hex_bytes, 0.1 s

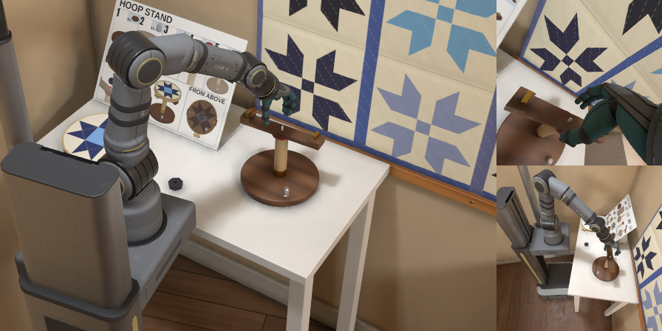R 84 1214 1554, 0 100 1, 74 0 67, 53, tips 13 7 104, 20 72 105, 5 72 105. Base. Camera 1425, 1 66 75, 100 -1 0

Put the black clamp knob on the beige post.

81A7828108077FB9EB57F800800800800800800800800800800800800
